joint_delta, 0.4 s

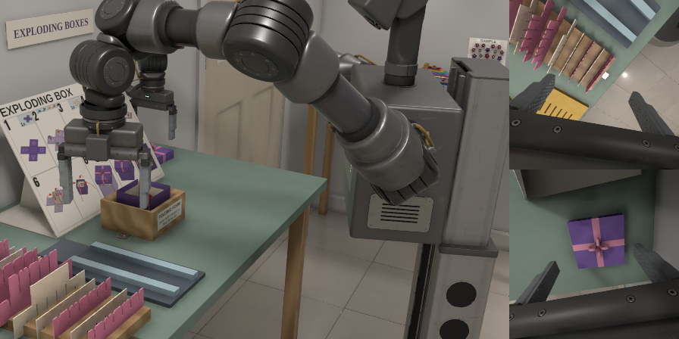R joints 111 27 -128 53 -79 32 41, 646 -410 84, 0 0 -100, 95 -32 0, 110. L joints 140 32 -138 86 -77 41 -138, 544 379 232, 1 0 -100, -100 -3 -1, 110. Torso joints 639. Base. Camera 261 1300 653, 5 -93 -36, -100 -7 5

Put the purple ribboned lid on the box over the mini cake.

R473490505464506498540500 L500499500499500501500500 B500500500
